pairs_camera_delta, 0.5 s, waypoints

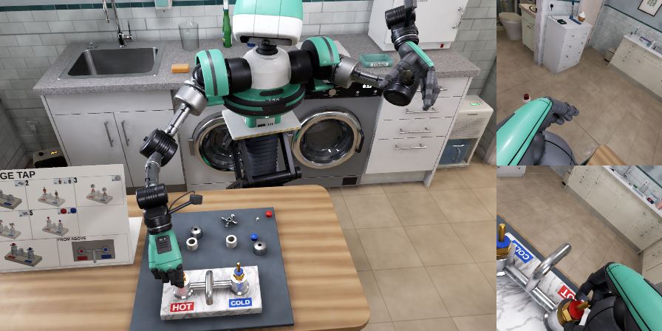R -176 282 948, 7 75 65, 26 62 -74, 19, tips 15 23 125, 16 71 126, 6 43 74, -10 40 64, -21 38 58. L 389 -179 921, -49 87 -7, -84 -46 28, 96, tips 15 12 123, 21 -106 124, 4 -106 125, -13 -107 122, -28 -104 102. Base. Camera 923, -1 -78 -63

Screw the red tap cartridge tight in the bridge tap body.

R: position x=+2 y=-1 z=-1 rotation rx=-0.4 ry=-6.4 rz=-6.5 grip=-2 thumb thumb_x=+0 thumb_y=+3 thumb_z=+0 index index_x=-1 index_y=-3 index_z=+0 middle middle_x=+0 middle_y=+0 middle_z=+1 ring ring_x=+0 ring_y=+0 ring_z=+2 little little_x=+0 little_y=+0 little_z=+0 | L: position x=-1 y=+1 z=+0 rotation rx=-0.1 ry=+0.0 rz=-0.1 | base forward=+0 left=+0 turn_left=+0.0
